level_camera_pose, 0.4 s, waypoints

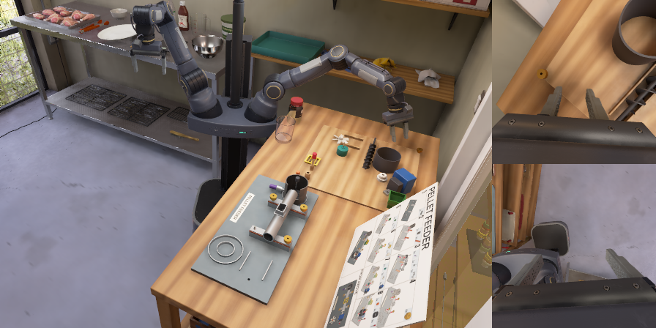R -373 661 1441, 0 100 0, -100 0 7, 110. L 704 840 1280, 30 91 -28, -95 27 -13, 41. Base. Camera 910, 3 62 78, 100 -5 0
R407665610500600500400500507110 L676710570530591472405527487041 B500500500

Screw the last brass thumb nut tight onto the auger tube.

L692713569535588468422508438041
